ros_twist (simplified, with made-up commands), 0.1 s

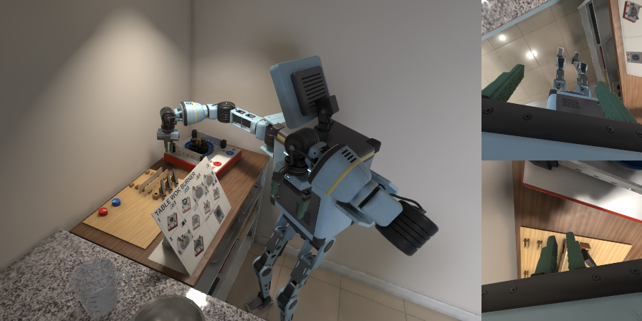R 385 -675 1022, 0 0 -100, -86 52 0, 16. L 326 166 1287, 0 0 -100, 0 -100 0, 110. Base. Camera 834 578 1825, -51 -67 -54, -83 55 10

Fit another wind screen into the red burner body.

right_twist: {linear: {x: 0.220, y: 0.122, z: -0.050}, angular: {x: -0.03, y: 0.00, z: -0.87}}
right_gripper: {position: 0.016}
left_twist: {linear: {x: 0.000, y: 0.000, z: 0.000}, angular: {x: 0.00, y: 0.00, z: 0.00}}
left_gripper: {position: 0.110}
cmd_vel: {linear: {x: 0.000, y: 0.000}, angular: {z: 0.00}}
